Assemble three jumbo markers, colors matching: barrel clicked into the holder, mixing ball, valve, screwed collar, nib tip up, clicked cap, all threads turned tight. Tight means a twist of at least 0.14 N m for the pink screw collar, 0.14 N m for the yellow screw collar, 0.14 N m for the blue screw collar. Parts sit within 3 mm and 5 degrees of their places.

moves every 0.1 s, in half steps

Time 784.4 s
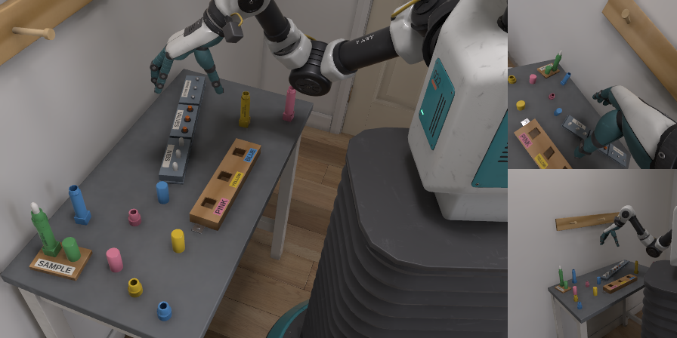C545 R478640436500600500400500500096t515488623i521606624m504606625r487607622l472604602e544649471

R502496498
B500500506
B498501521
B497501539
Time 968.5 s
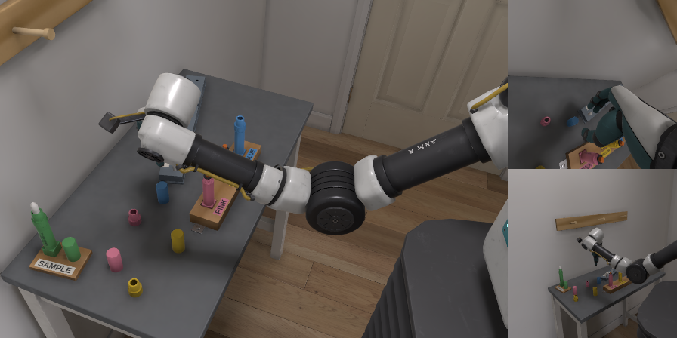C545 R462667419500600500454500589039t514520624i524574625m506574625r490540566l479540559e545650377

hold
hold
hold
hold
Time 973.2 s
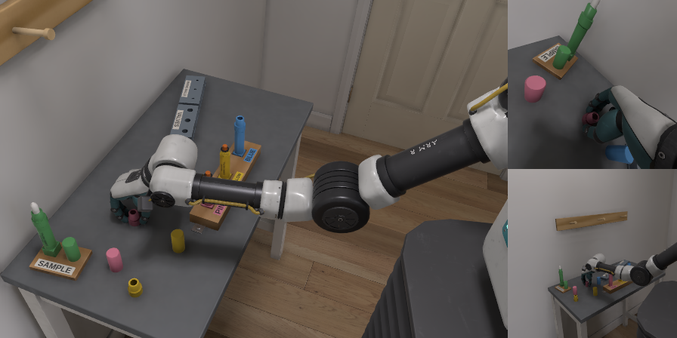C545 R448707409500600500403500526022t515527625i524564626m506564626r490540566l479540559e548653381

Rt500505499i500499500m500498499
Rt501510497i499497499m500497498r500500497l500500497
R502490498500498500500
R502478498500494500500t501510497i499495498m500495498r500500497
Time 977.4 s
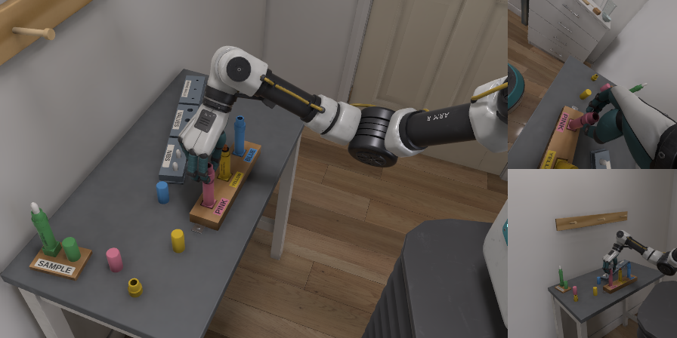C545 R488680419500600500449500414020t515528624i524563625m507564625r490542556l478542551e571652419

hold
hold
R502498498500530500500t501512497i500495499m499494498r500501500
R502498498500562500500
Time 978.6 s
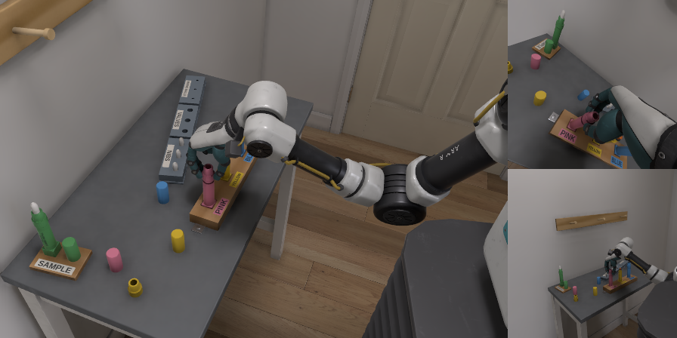C545 R488680419499600499410500544019t515529624i524564625m506564625r490543556l478542551e580669394

R502498496502614498500
R502498496500614498500
R502498496500616498500
R502498496502614500500i498493498
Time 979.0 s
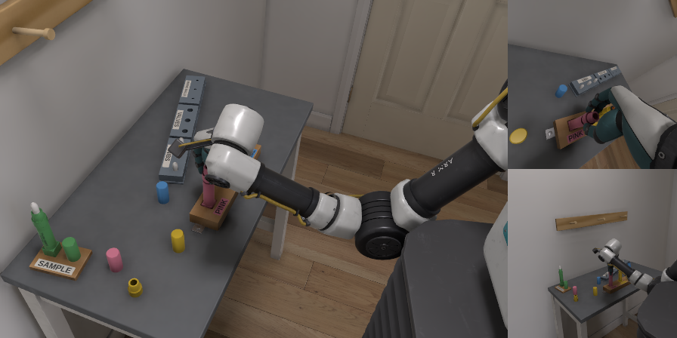C545 R488681419499600499467501594019t515530624i524564625m506564625r490543556l478542551e567667377

R502498496502602498500
R502496496502582498500
R502496496500550500500
R502496498500522500500
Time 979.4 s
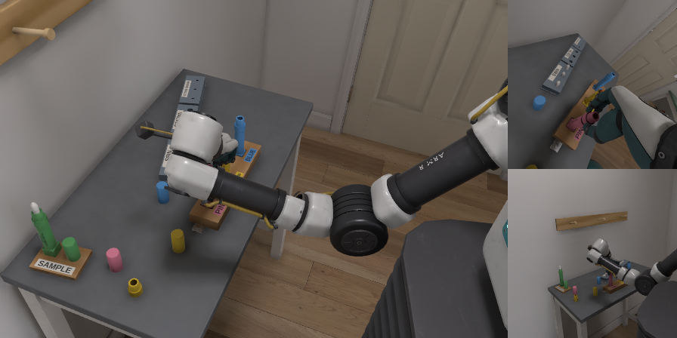C545 R488681419500600500524500597019t515530624i524564625m506564625r490543556l478542551e555660374

hold
hold
hold
Rt501508499i499495499m500496499
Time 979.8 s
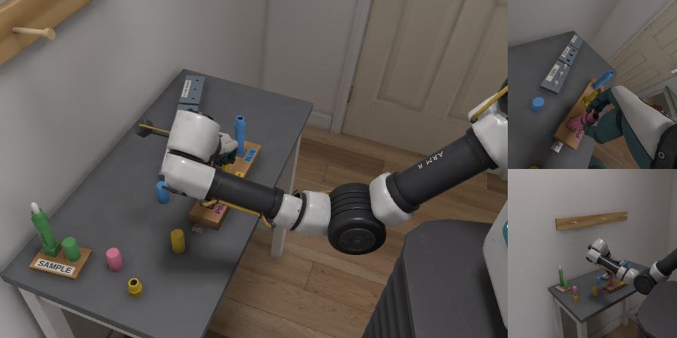C545 R488681419500600500526500597019t515529624i524564625m506563625r490543556l478542551e555659374

Rt500502500i500499500m500499500
Rt500499500i500501500m500501500
Rt500497500i500503500m500503500
Rt500495500i500506500m500506500
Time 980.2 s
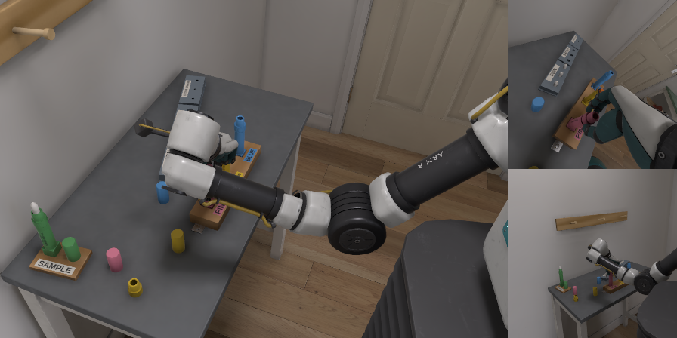C545 R488680419500600500526500597023t515527624i524565626m506565625r490543556l478542551e555659374

Rt500492500i500509500m500509500r500500503l500498504
Rt500495500i500506500m500506500r500497506l500499504
Rr500499504l501497504
Rm501500500r500497504l501498503
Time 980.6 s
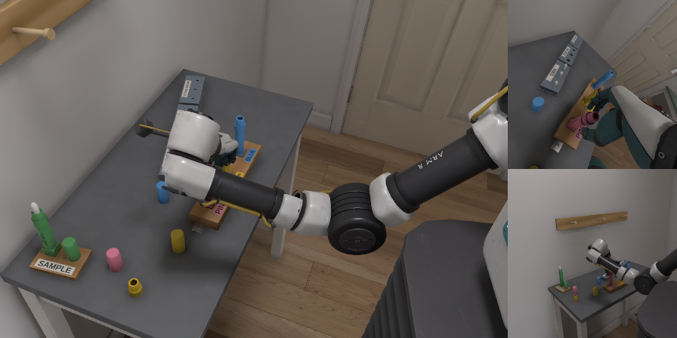C545 R488681419500600500526500597037t515521624i524573626m506573626r490541561l478540555e555659374

Ri500499500r500498503l501499504
R502496498500494500500r500499503
R502496498500468500500r500500502
R502498498500438500500
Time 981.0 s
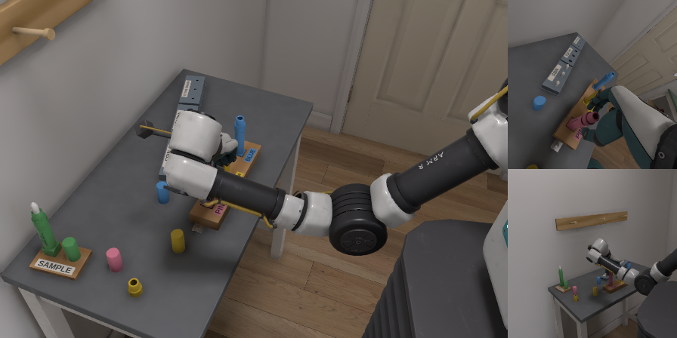C545 R488681419500600500518500598036t515521624i524572626m507573626r490540564l479539559e556660374

R504496498500412502500r500501502
R504496500500398502500
R502496500500392500500
R500496500502390500500
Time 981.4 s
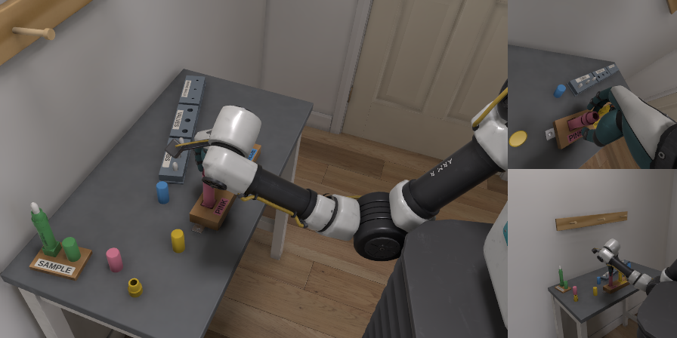C545 R489681419500600500454500589036t515521624i524572626m507573626r490540566l479539559e569668378

R500496500500390500500
R502496498500390502500
R502494498500388500500
R502496498500390500500
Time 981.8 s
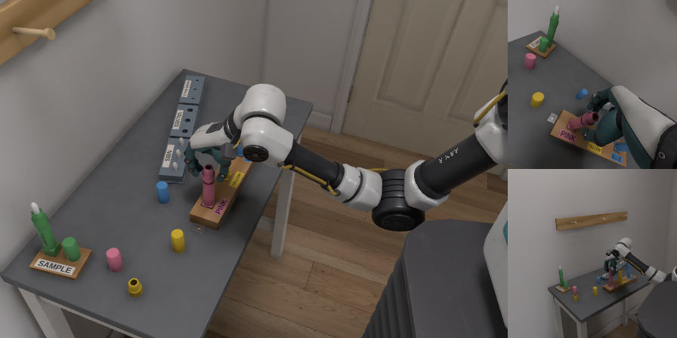C545 R488680419500600501405500531036t515521624i524572626m507573626r490540566l479539559e581668397

R500496500498390500500
R500496498498390500500
R500494500498390500500
R500494500498390500500
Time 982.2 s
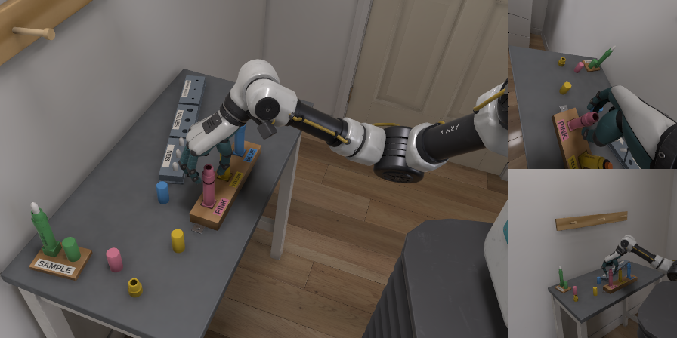C545 R488680419500600501410500457036t515521624i524572626m507573626r490540566l479539559e583659417

R500494500498390498500
R500494498498394498500
R500494496498408500500
R500496498498430500500
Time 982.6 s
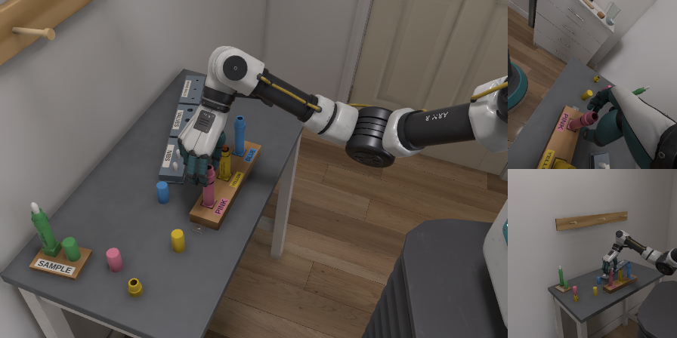C545 R488680419500600500460500408036t515521624i524572626m507573626r490540566l479539559e567651418

R502496498500460500500
hold
hold
hold
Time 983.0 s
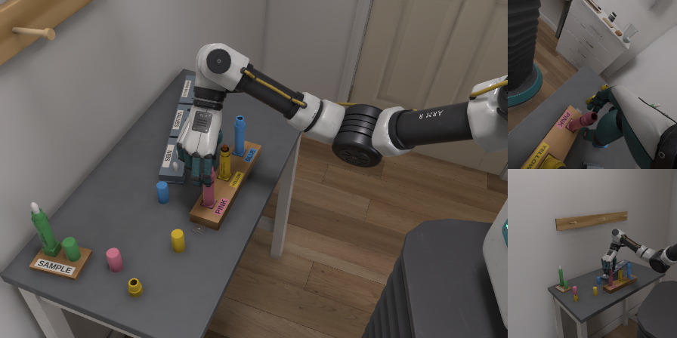C545 R488680419500600500477500403036t515521624i524572626m507573626r490540566l479539559e562649416

hold
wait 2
R500498498
hold
hold
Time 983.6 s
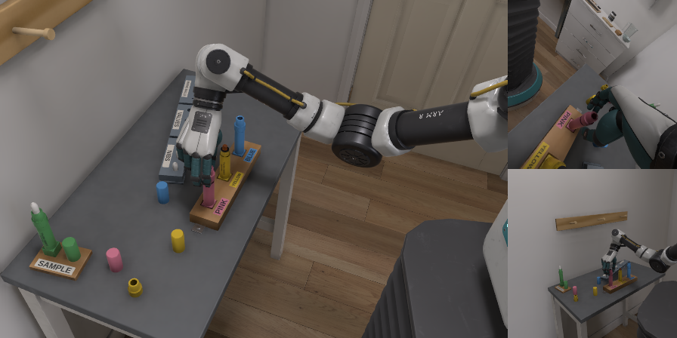C545 R488680419500600500477500403036t515521624i524572626m507573626r490540566l479539559e562649416

hold
Rt500505500i500494500m500494500
hold
Rt500505500i500494500m500494500
Rt500505500i500494500m500494500
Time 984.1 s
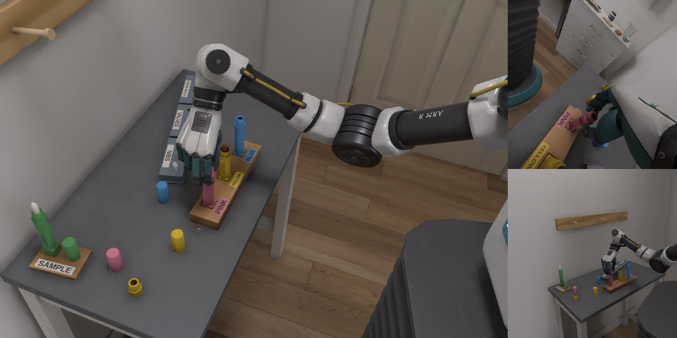C545 R488680419500600500477500403025t515526624i524566626m507566626r490540566l479539559e562649416

Rt500504500i500494500m500494500
Rt500502500m500494500
Rt500499499i499499499
Rt500506499i499496499m500498499r500500499
Rt501511497i499494498m499497498r500500497l500501498
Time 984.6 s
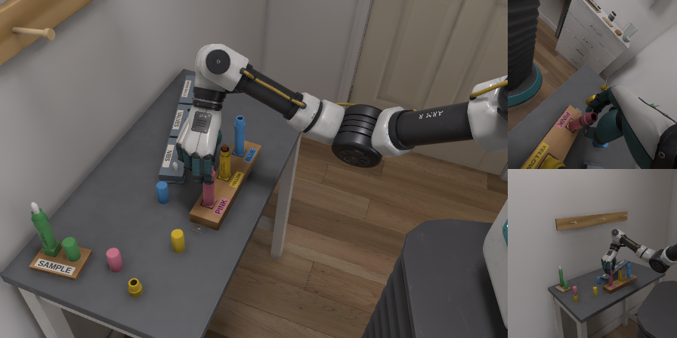C545 R488680419500600500477500403021t515527624i524563626m507561626r490540566l479539559e562649416

Rt501511498l501500497
R502496500500506500500r500500497l501500497
R502496498500532500500r500500497l501500498
R504496498500562500500r500500497l500500498
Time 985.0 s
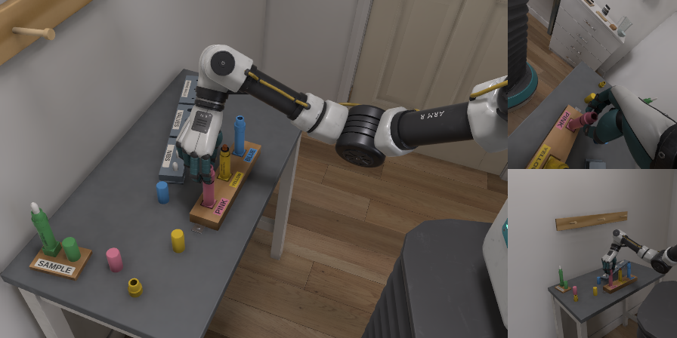C545 R488680419500600500464500407019t514528624i524563626m506561625r490540562l479539556e564649417

R504496500502588502500r500500497l500500498
R504496500500600502500
R504496498500606502500t503510497i498493498m500496498r500501497l500501498
R504496496500608500500t503512497m500495498l500501498
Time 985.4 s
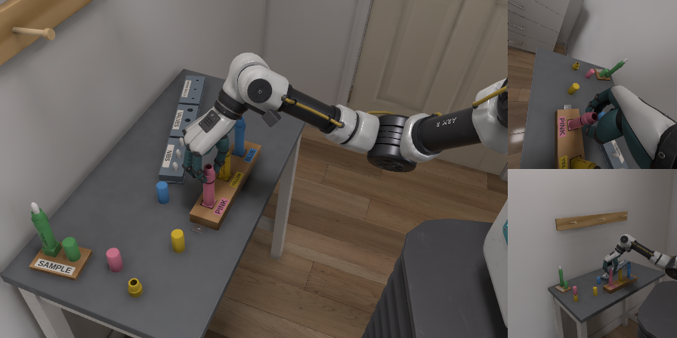C545 R488680419500600500413500451019t514528624i524563626m506562625r490541559l479540553e580656420

R502496496500610500500i498492498r500501497l500501498
R502496496500608500500l500501498
R502496496500610502500r500501498
R502496496502610500500
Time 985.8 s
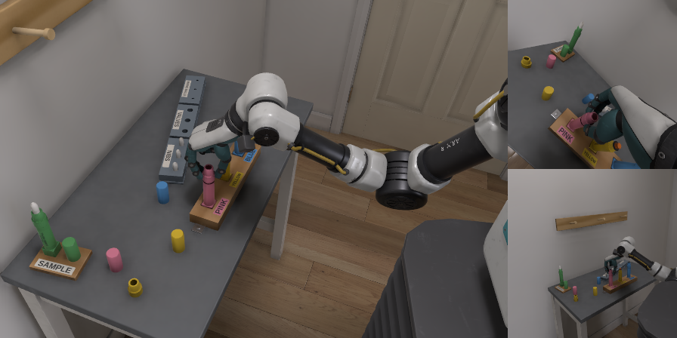C545 R488680419499600499403499523019t514528624i524563626m506562625r490542556l478541551e583666404

R502496496502608498500
R502498496502608498500
R502498496502610498500
R502496496502610498500
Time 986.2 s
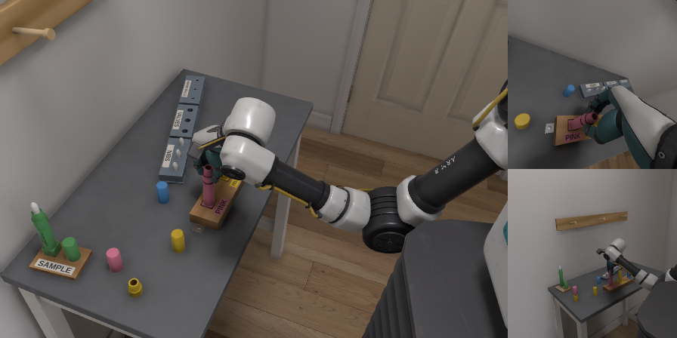C545 R488680419499600499445500583019t514528624i524563626m506562625r490542556l478541551e573669382

R500496496502610498500
R500496496502606498500
R499496494500590498500
R501496494500570498500
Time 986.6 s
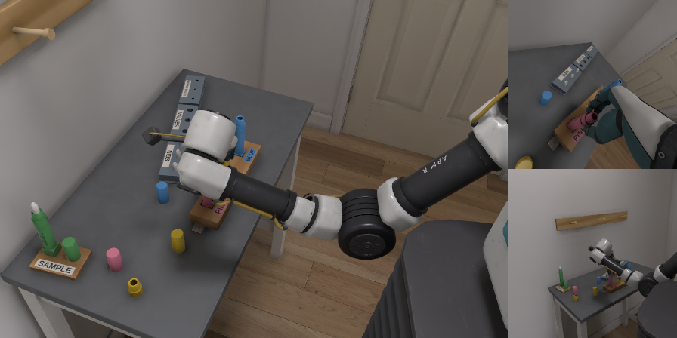C545 R488680419499600500508500600019t514528624i524563626m506562625r490542556l478541551e560663374

R502496496500540498500
hold
hold
hold
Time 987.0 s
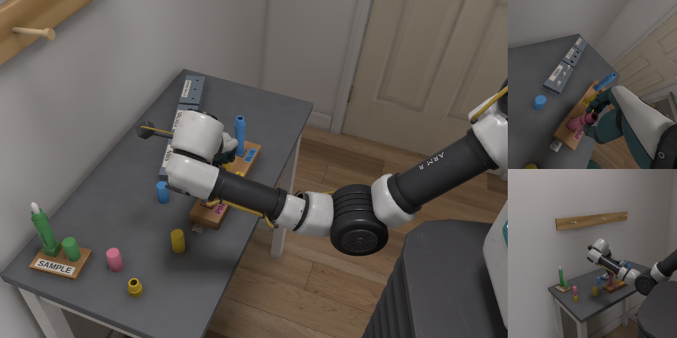C545 R488680419500600500520500598019t514528624i524563626m506562625r490542556l478541551e556660374

hold
hold
Rt502508499i499495499m500497499r500501500
Rt501502500i500499500m500499500r500501500
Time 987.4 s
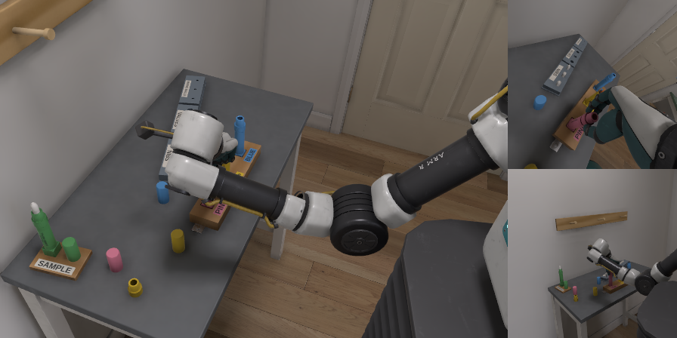C545 R488680419500600500520500598020t514528625i524563626m506562626r490543556l478541551e556660374

Rt500498500i500501500m500502500r500499500
Rt500496500i500503500m500504500r500499500
Rt500494499i499508499m500508499r500499501l500500501
Rt501493500i499511499m500510500r500499504l500500503
Rt501496500i500507499m500507500l500499503
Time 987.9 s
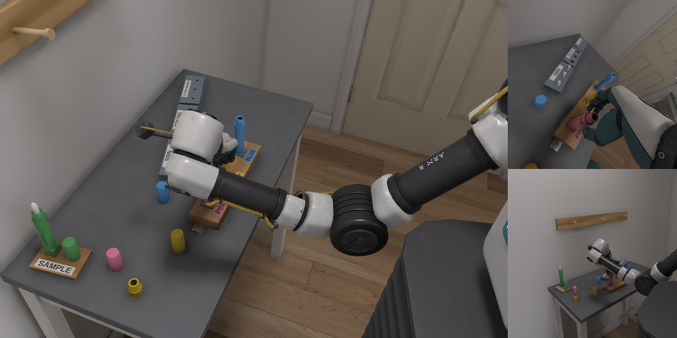C545 R488680419500600500520500598033t514522624i523571626m506570625r491541557l478541552e556660374

Rt501499500i500502500r500499507l501498505
R502496498502492502500l500499503
R502496500500466502500l500500503
R504498498500436500500r499500502l500500502
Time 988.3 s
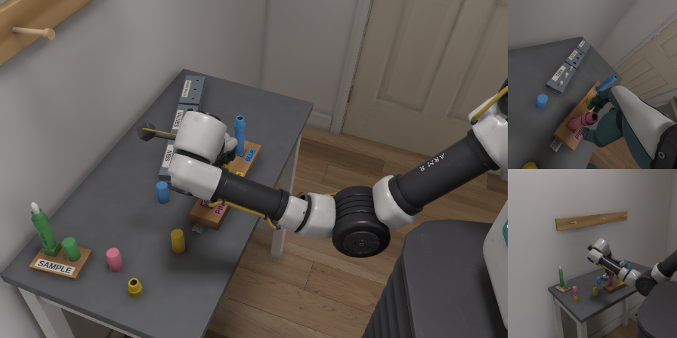C545 R488680419499600500511500599037t515521624i523573626m506573625r491540564l478540557e558662374

R504496500500412500500r499500502
R504496500500400500500l500500502
R502496500502394500500r500500501
R502498500502392500500l501500501
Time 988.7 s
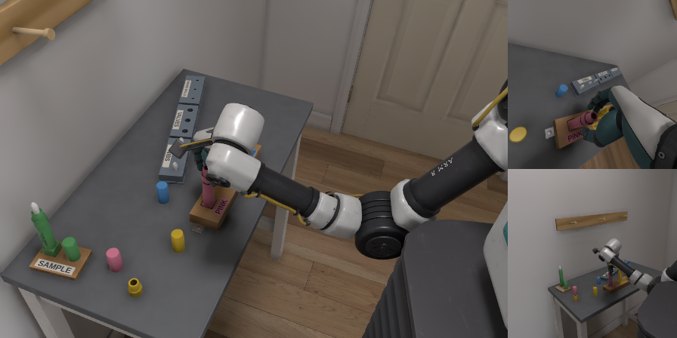C545 R488680419500600500448500585037t515521624i523573626m506573625r490540566l478540559e570668379

R500496500500392502500
R502496500500392502500
R502496498500392500500
R502496498500392500500
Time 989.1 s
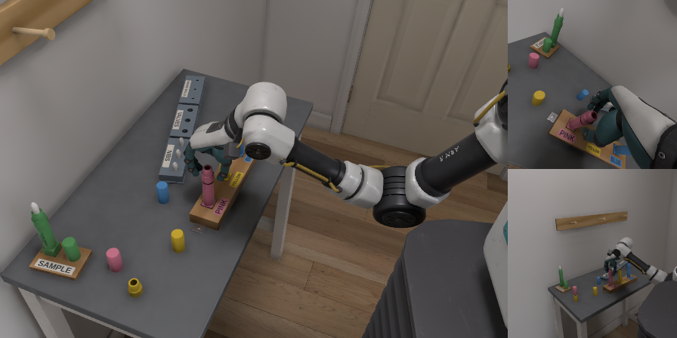C545 R488681419500600501404500527037t515521624i523573626m506573625r490540566l479540559e582668399

R500496498498392500500
R500496498498394498500
R500496500498392498500
R500496500498392500500
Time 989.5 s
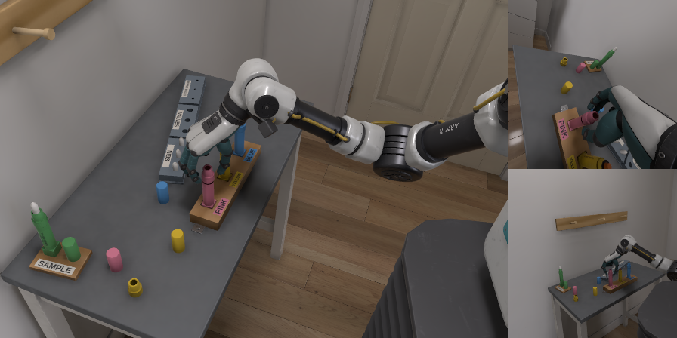C545 R488680419500600501411501454037t515521624i523573626m506573625r490540566l479540559e582658418

R500496500498392500500
R498496500498398500500
R500494498498412500500
R500494496500434500500
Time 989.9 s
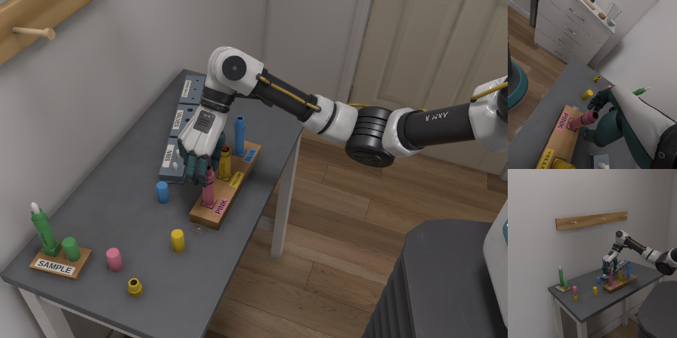C545 R488681419500600500461500408037t515521624i523573626m506573625r490540566l479540559e567651418

R502494496500464500500
hold
hold
hold
